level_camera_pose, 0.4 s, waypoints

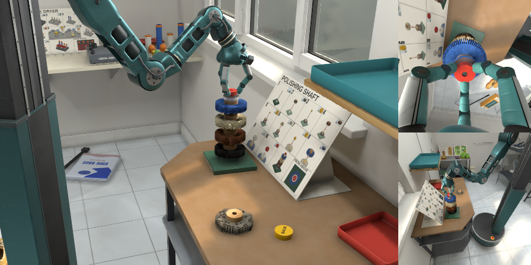R 103 483 1436, 0 100 0, -100 0 -4, 31, tips 0 -24 150, 21 12 151, -20 12 151. Base. Camera 749, 0 40 91, 100 0 0
R526621609500600500400500496031t500500500i500500500m500500500 B500500500

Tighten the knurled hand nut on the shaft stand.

R526621609500600500404500528017t500523488i468482479m530483479
